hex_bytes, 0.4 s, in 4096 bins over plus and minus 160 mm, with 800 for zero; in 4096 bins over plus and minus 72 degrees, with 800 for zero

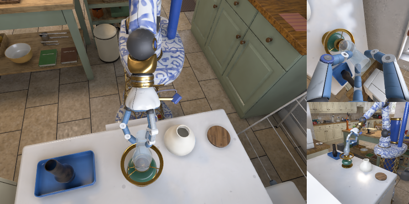R 0 477 191, 5 73 -68, -53 -56 -64, 35, tips 0 -23 146, 22 13 146, -23 13 146. Base. Camera 729, 5 83 55, 100 -6 0

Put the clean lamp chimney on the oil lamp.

7BD79A815800800800DBF800800800800800800800800800800800800
